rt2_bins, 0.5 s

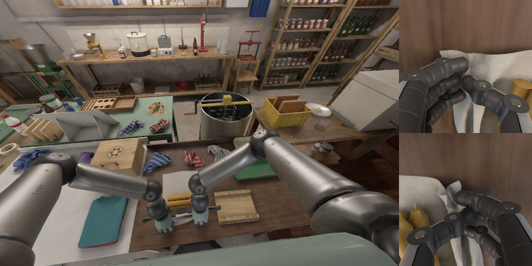R 295 -30 17, -3 -1 -100, -100 -1 3, 0, tips 0 2 139, 23 -2 143, 0 12 147, -23 -1 142. L 286 135 16, -2 -1 -100, 100 0 -2, 0, tips 0 3 140, 23 -6 143, 0 -13 145, -23 -5 143. Base. Camera 132 -8 816, 68 -8 -73, -11 -99 0

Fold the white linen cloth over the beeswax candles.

0 128 128 128 128 128 128 255 128 128 128 128 128 128 128 128 128 128 128 128 130 128 129 128 128 128 255 128 127 128 128 130 127 128 131 128 128 131 127 128 128 128
